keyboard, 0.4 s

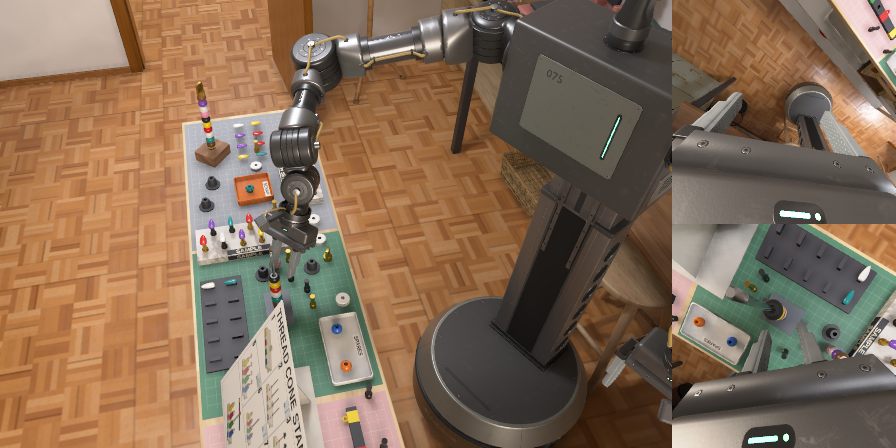R -121 1024 801, -22 92 -32, -82 0 58, 37. L 424 758 348, 0 100 0, -63 0 78, 110. Camera 1160, 0 74 67, 100 0 0

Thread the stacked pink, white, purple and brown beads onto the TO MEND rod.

R> a15 f16 w52 i9 e4 l7
